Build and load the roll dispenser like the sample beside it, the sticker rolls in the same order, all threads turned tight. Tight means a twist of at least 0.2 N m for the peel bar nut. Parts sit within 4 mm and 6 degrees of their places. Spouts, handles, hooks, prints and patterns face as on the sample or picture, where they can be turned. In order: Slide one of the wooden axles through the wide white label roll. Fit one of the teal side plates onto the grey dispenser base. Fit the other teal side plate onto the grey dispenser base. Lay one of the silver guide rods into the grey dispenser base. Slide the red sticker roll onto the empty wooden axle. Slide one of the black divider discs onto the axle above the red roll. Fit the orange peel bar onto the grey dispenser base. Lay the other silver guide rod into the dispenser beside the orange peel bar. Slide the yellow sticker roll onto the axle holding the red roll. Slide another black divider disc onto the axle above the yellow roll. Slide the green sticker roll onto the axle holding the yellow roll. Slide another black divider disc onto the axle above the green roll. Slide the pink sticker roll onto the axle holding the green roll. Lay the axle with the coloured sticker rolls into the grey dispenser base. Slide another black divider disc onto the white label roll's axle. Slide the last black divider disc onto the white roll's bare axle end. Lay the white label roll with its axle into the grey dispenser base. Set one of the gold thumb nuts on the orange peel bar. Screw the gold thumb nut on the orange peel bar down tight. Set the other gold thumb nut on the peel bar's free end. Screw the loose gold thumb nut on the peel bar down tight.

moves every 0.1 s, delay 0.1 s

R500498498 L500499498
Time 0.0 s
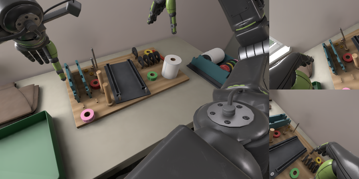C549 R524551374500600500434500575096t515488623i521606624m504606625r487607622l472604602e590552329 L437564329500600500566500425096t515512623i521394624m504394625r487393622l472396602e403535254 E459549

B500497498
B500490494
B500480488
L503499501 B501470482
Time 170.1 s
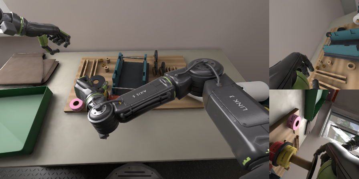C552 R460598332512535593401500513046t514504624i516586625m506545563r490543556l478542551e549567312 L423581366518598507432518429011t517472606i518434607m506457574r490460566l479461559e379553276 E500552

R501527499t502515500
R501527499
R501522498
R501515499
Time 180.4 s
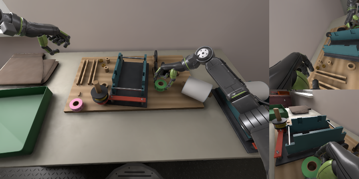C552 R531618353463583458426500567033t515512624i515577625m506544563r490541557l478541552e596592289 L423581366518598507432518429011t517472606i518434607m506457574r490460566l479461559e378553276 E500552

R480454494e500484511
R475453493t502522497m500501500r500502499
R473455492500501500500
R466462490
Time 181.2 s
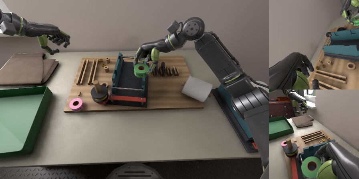C552 R501588345461583459428501570034t515512624i515577625m506545563r490543556l478541551e586582301 L423581366518598507432518429011t517472606i518434607m506457574r490460566l479461559e378553276 E500552

R450499485
R450499486501502500500
R450498486501502500500
R451498486500502501500
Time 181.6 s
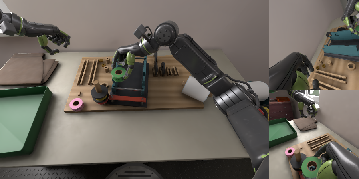C552 R478588339460583461430501572034t515512624i515577625m506545563r490543556l478541551e573583305 L423581366518598507432518429011t517472606i518434607m506457574r490460566l479461559e379553276 E500552

R454499487500502501500
R464499490
R476499493501501500500
R489499496
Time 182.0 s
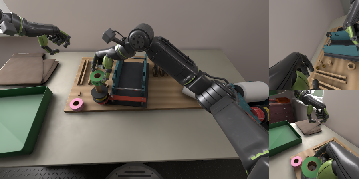C552 R462588335459583461432500573034t515512624i515577625m506545563r490543556l478541551e562582307 L423581366518598507432518429011t517472606i518434607m506457574r490460566l479461559e379553276 E500552

R497498498500501500500
R501498499
hold
hold
R502499499501500501500
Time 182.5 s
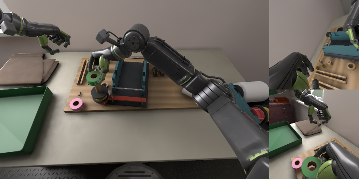C552 R461588334459583462432501574034t515512624i515577625m506545563r490543556l478541551e561582307 L423581366518598507432518429011t517472606i518434607m506457574r490460566l479461559e379553276 E500552

R502500500
R502503500
R501506499
R501508499
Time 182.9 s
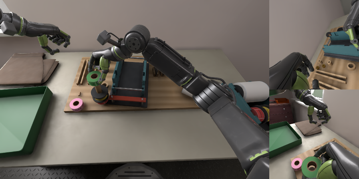C552 R461589335458583462432499574034t515512624i515577625m506545563r490543556l478541551e562584307 L423581366518598507432518429011t517472606i518434607m506457574r490460566l479461559e379553276 E500552

R501509499
R502514499
R501519499e503507496
R501524499
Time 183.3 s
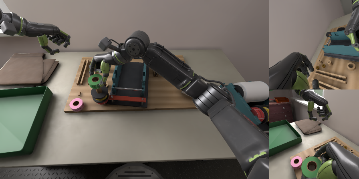C552 R461595335458583462432499574034t515512624i515577625m506545563r490543556l478541551e563587305 L423581366518598507432518429011t517472606i518434607m506457574r490460566l479461559e379553276 E500552

R501525499
R501520499
R501513499
R501506499
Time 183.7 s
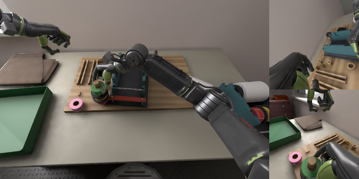C552 R461605335458583462432499574034t515512624i515577625m506545563r490543556l478541551e564591303 L423581366518598507432518429011t517472606i518434607m506457574r490460566l479461559e379553276 E500552

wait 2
Rt501511499i501489499
Rt499500500i500499500
Rt500498500i500502500
Rt500496500i500504500
Rt500491500i500511500m500499503r500499502l500499502
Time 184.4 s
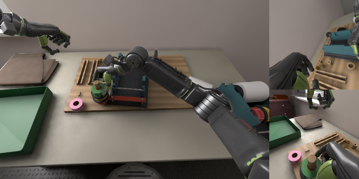C552 R461606335458583462432500574036t515510624i515579626m506545563r490543556l478541551e564591303 L423581366518598507432518429011t517472606i518434607m506457574r490460566l479461559e379553276 E500552

Rt500483499i500519499m500499506r500498505l500499504
Rt500488500i500515500r500499503l500499503
Rt500494500i500507500m500500506r500498506l501499505
Rm500500505r500499505l501499504
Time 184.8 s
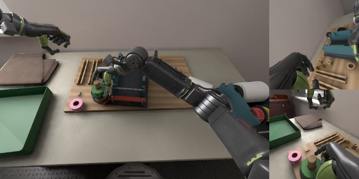C552 R461606335458583462432500574059t515496624i515597625m506544568r490542560l478540555e564591303 L423581366518598507432518429011t517472606i518434607m506457574r490460566l479461559e379553276 E500552

Rt500501500m500499505l501499504
Rr500500502
Rr500500502
R503495501
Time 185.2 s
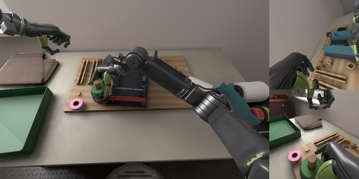C552 R461606335458583462432499574059t515496624i515597626m506543574r490541565l479539559e564591303 L423581366518598507432518429011t517472606i518434607m506457574r490460566l479461559e379553276 E500552

R507487505
R515480510501502499500
R524477516501504498500
R533480520501506497500
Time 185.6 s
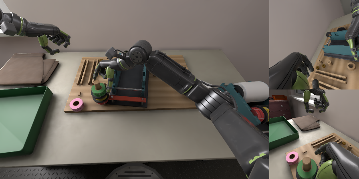C552 R466600338458583464434500575059t515496624i515597626m506543574r490540566l479539559e565589304 L423581366518598507432518429011t517472606i518434607m506457574r490460566l479461559e379553276 E500552

R540489523502509495500
R545496524503511494500
R546499525502512494500
R545499525502512494500
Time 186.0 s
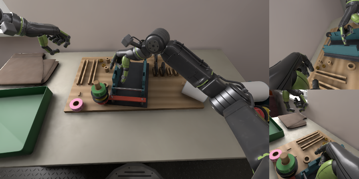C552 R483597349460587472445502584059t515496624i515597626m506543574r490540566l479539559e575584304 L423581366518598507432518429011t517472606i518434607m506457574r490460566l479461559e379553276 E500552

R545498525503512494500
R545498525503512493500
R545499524502512493500
R545499524502512493500e518489496
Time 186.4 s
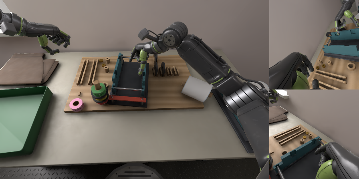C552 R505597363465592483464503593059t515496624i515597626m506543574r490540566l479539559e586580302 L423581366518598507432518429011t517472606i518434607m506457574r490460566l479461559e378553276 E500552

R545500525503512494500e517489496
R545503525503512494500
R544509524503512494500
R541515523503511494500
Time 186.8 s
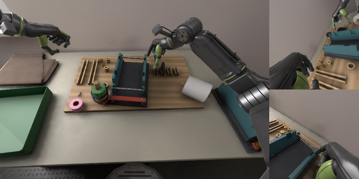C552 R524599374472596493482502598059t515496624i515597626m506543574r490540566l479539559e592577300 L423581366518598507432518429011t517472606i518434607m506457574r490460566l479461559e378553276 E500552

R538522521502510494500
R532522517502509495500
R523517511502507497500
R513510506501504498500
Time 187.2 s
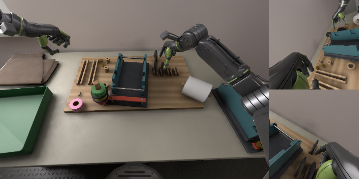C552 R537608382478597499495500600059t515496624i515597626m506543574r490541566l479539559e594578298 L423581366518598507432518429011t517472606i518434607m506457574r490460566l479461559e378553276 E500552

R505503502
R501500500
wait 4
R500499498
hold
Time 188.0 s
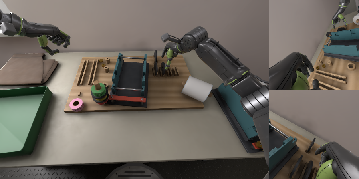C552 R539609383478598499496500600059t515496624i515597626m506543574r490541566l479539559e594579298 L423581366518598507432518429011t517472606i518434607m506457574r490460566l479461559e378553276 E500552

hold
hold
R501506499
R501514499
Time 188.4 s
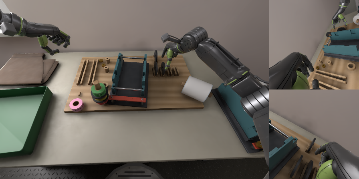C552 R538610383478598499496500600059t515496624i515597626m506543574r490541566l479539559e594579298 L423581366518598507432518429011t517472606i518434607m506457574r490460566l479461559e378553276 E500552

R501520498
R501520499500500500500
R501517499
R500512499
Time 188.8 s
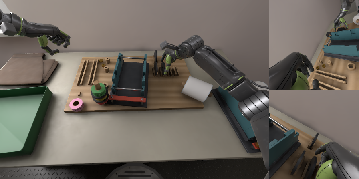C552 R539619383479598499496500600059t515496624i515597626m506543574r490541566l479539559e594583296 L423581366518598507432518429011t517472606i518434607m506457574r490460566l479461559e378553276 E500552

R500506499
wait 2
Rt500505500i500496500
hold
Rt500505500i500497500
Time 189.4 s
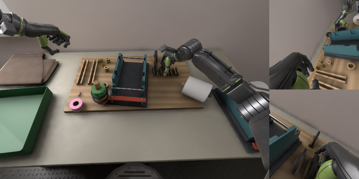C552 R538621383479598499496500600053t515500624i515594626m506543574r490541566l479539559e594584296 L423581366518598507432518429011t517472606i518434607m506457574r490460566l479461559e378553276 E500552

Rt500505500i500497500
Rt500505500i500497500
Rt500505500i500497500
Rt500505500i500497500
Rt500502500i500499500
Rt500506500i500494500m500500499r500500499l500500499
Rt500511500i500489500m500500497r500500497l500500497
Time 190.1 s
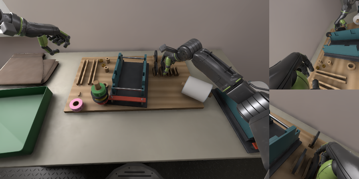C552 R538621383479598499496500600046t515506624i515591626m506543574r490540566l479539559e594584296 L423581366518598507432518429011t517472606i518434607m506457574r490460566l479461559e378553276 E500552

Rt500513500i500487501l501500497
Rt501515499i501487500m500500497r500500497
Ri501487500m500500497r500500497l501501497
Rm500500497
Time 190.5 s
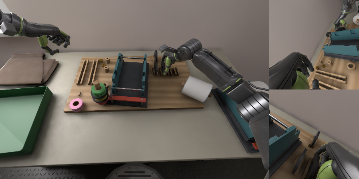C552 R538621383479598499496500600044t515507624i515589626m506543571r490540563l479539557e594584296 L423581366518598507432518429011t517472606i518434607m506457574r490460566l479461559e378553276 E500552

Rm500500497r500500497
Rm500500497r500500497l500500498
R501498499
R501490499m500500497r500501497l500501498
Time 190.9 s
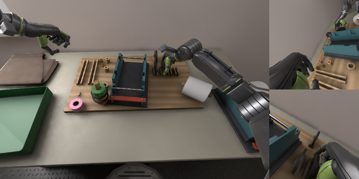C552 R538621383479598499496500600044t516507624i515589626m506543566r490540559l479540553e594584296 L423581366518598507432518429011t517472606i518434607m506457574r490460566l479461559e378553276 E500552

R500480499
R498473498501499499500
R495468495502498497500t500514500m500501498r499501499l500501499e502485506
R487462489505495494500e502483507
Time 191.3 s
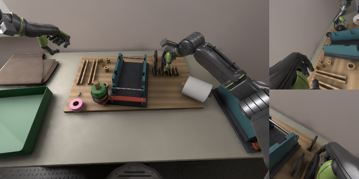C552 R538612383480598500495499600044t516507624i515589626m506543564r490541557l479541552e594581297 L423581366518598507432518429011t517472606i518434607m506457574r490460566l479461559e378553276 E500552

R478458484509492490500
R474459482511490488500m500501500r500501499
R473461482511489488500
R473469481510490489500
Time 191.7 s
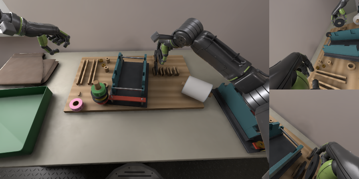C552 R528593376496599514480486597045t515507625i515589626m506545563r490542556l478542551e593573301 L423581366518598507432518429011t517472606i518434607m506457574r490460566l479461559e378553276 E500552

R473476481510490489500
R473483481510490488500
R474488481511490488500
R474494481511489488500
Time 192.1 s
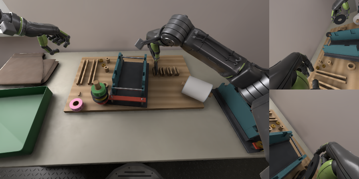C552 R516585368510595530462476589045t515507625i515589626m506545563r490543556l478542551e589569304 L423581366518598507432518429011t517472606i518434607m506457574r490460566l479461559e378553276 E500552

R474497481510489489500e489495506
R474499481510490489500
R474500481511490489500
R474500481511490488500
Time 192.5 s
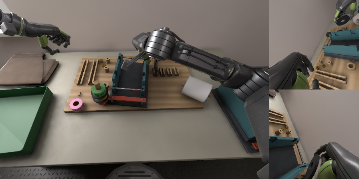C552 R505585361519586547444470578045t515507625i515589626m506545563r490543556l478542551e583568307 L423581366518598507432518429011t517472606i518434607m506457574r490460566l479461559e378553276 E500552

R475500481511490488500
R475500481510490489500
R475501481510489489500
R475501481511490488500e480494507
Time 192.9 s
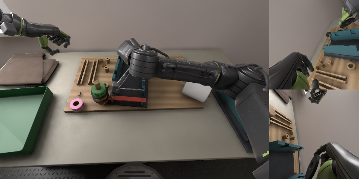C552 R494585354525573563428470563045t515507625i515589626m506545563r490543556l478542551e576568310 L423581366518598507432518429011t517472606i518434607m506457574r490460566l479461559e379553276 E500552

R475501481511490488500
R475501481511490488500
R475502482510490489500
R475503482510489489500
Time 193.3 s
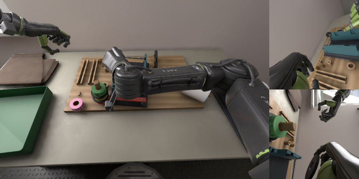C552 R483585346526557578415475546045t515507625i515589626m506545563r490543556l478542551e567565312 L423581366518598507432518429011t517472606i518434607m506457574r490460566l479461559e379553276 E500552

R476504481511489488500
R476506481511490488500e477494503
R476508481511490489500
R476510482511490489500
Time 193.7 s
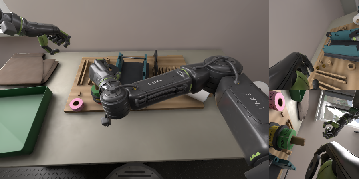C552 R471587339521538590405485529045t515507625i515589626m506545563r490543556l478542551e557564313 L423581366518598507432518429011t517472606i518434607m506457574r490460566l479461559e379553276 E500552

R477513482510490488500
R479512484509490489500
R482510486508492492500
R490505492505495495500e490505498
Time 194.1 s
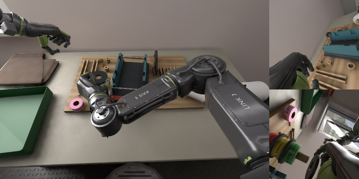C552 R462592333513522597401497514045t515507625i515589626m506545563r490543556l478542551e548564313 L423581366518598507432518429011t517472606i518434607m506457574r490460566l479461559e379553276 E500552

hold
hold
hold
hold
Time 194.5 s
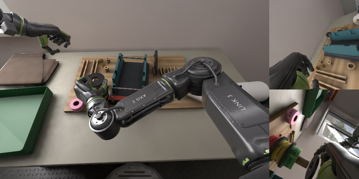C552 R461592332512521597401499512045t515507625i515589626m506545563r490543556l478542551e547565313 L423581366518598507432518429011t517472606i518434607m506457574r490460566l479461559e379553276 E500552

hold
R501499499e500505499
R502500499500501501500e501510498
R502504499e501513497
R502507499e501513497
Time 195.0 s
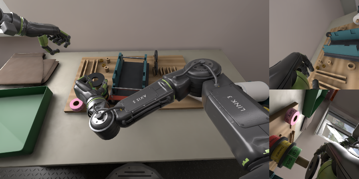C552 R461593332512521597401498513045t515507625i515589626m506545563r490543556l478542551e548568312 L423581366518598507432518429011t517472606i518434607m506457574r490460566l479461559e379553276 E500552

R501508499501500500500e501510498
R501509499e499508498
R500513499e501517495
R501518498t502514499e503524493
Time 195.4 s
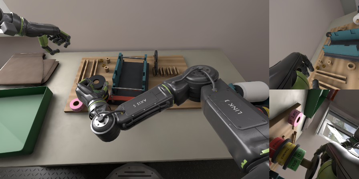C552 R461596332512520597401498513045t515507625i515589626m506545563r490543556l478542551e548571311 L423581366518598507432518429011t517472606i518434607m506457574r490460566l479461559e379553276 E500552

R502516499500500500500e502518494
R501513499
R501506499
hold
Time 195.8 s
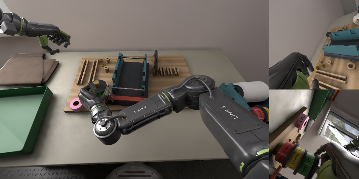C552 R461604332512520597401498513045t516507624i515589626m506545563r490543556l478542551e549579309 L423581366518598507432518429011t517472606i518434607m506457574r490460566l479461559e379553276 E500552

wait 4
R501499500
hold
hold
hold
Lt500501501i499499502
Lt501506509i498491511
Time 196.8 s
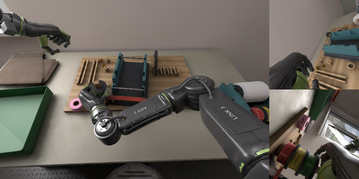C552 R461604332512520597401498513045t515507624i515589626m506545563r490543556l478542551e549579309 L423581366518598507432518429011t517472606i517434608m506457574r490460566l479461559e379553276 E500552

Lt501519517i497476517
Lt499531516i498468513
Lt498531508i500474505
Lt498522500
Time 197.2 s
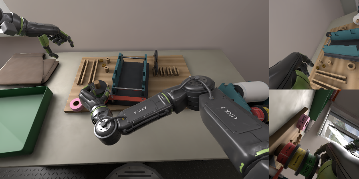C552 R461604332512520597401498513045t515507624i515589626m506545563r490543556l478542551e549579309 L423581366518598507432518429058t517502625i514401625m506457574r490460566l479461559e379553276 E500552

Lt498510498i501493499
Lt499504499
hold
Lt500501500
hold
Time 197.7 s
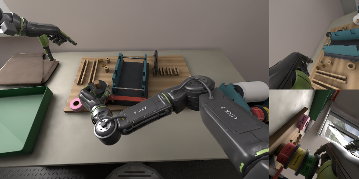C552 R461604332512520597401498513045t515507624i515589626m506545563r490543556l478542551e549579309 L423581366518598507432518429071t515512623i515396624m506457574r490460566l479461559e379553276 E500552

Rt501507500i500493500 L502502496498502500500t500489501i500512501
Rt500501500i500499500 L503508490496504500500t500488501
Rt500498500i500502500 L506516481494507499500t500486501i500512500
Rt500496500i500504500 L507525472492511499500t500497502i500501501
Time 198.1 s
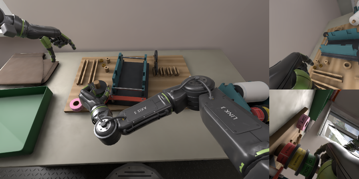C552 R461604332512520597401498513047t515506624i515591625m506545563r490543556l478542551e549579309 L424585362519598500428514432053t515501626i515408625m506457574r490460566l479461559e379554276 E500552

R501494496t500492500i500506500m500499503r500499502l500499501 L509530467490514499500t500503499i500502500
R500486491m500499507r500497503l501497503 L509532465489514499500t500503499i500503500
R507477489498501501500i500502500m500498507r500498506l500498505 L510531465488514499500t500499500i500509500m500500499r500500499l500500499
R520472491494502504500t500499500i500499500m500499507r500499504 L510531465488515499500t500500499i499500500m499500500r499500500l501500500
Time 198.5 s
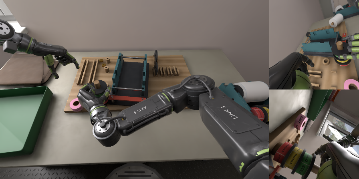C552 R462599330513522597401498514056t515498624i515596625m506544569r490540559l478539554e550578309 L428599346519596481415506447052t515501625i515412626m506457574r490460566l479461559e378559274 E500552

R535475499490503507500i500499500r500500503l500500502 L510531465489515499500t500499499m500500501e501509499
R547483509487504508500m500501503r500500502l501500502 L510532465489514499500m500500501r500500501l500500501e501508499
R552489515486505509500r500500502 L509528470490512499500t499497500
R554491517486505509500r500500502e560491491 L507520477492509499500t500499500
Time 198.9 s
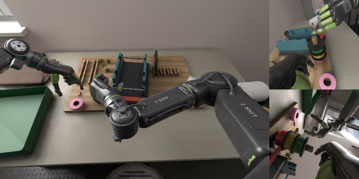C552 R480592332514540590403490520056t515498624i515595625m506544573r490540563l479539557e569575309 L432613332515591462406501465051t515500625i515410626m506457575r490460566l478461560e378563274 E500552

R554491517485505509500m500500501r500500502l500500502e561488486 L504512486495506500500t500494500i501506500m500500498r500500499l501500499
R553491516485505510500r500500502e560487480 L502504493t500497500i501499500m500500499r500500499l501500500
R554492517485505510500r500500502l500500502e559485474 L501500498t500496500i501503500l500500499
R554492517485505509500e556483470 Lt500501500i500496500m500500501r500500501l500500501
